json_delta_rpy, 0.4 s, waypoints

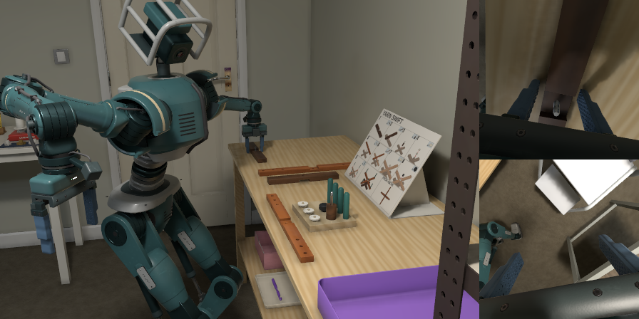R 196 -670 275, 0 0 -100, 0 -100 0, 110. L 60 728 15, 1 0 -100, 85 53 0, 56. Base. Camera 781 -1296 659, -35 89 -31, 93 36 -3

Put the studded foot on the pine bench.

{"right": {"position": {"x": 0.0, "y": -0.1, "z": -0.1}}, "left": {"position": {"x": -0.2, "y": 0.1, "z": -3.6}, "rotation": {"roll": 0.0, "pitch": -0.1, "yaw": 0.8}, "grip": 0.14}}
